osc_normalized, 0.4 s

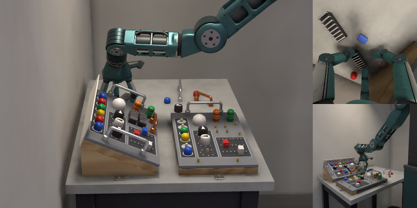R 595 106 883, 0 0 -100, -51 86 0, 51, tips 0 -36 152, 25 15 150, -31 18 152. Base. Camera -84 1463 1546, 34 -85 -40, -93 -38 1

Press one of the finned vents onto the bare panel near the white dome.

[0.001, 0.000, 0.055, 0.000, 0.000, 0.000, 0.57, 0.000, 0.026, -0.008, -0.028, -0.015, -0.009, 0.027, -0.017, -0.012, 0.000, 0.000, 0.000]
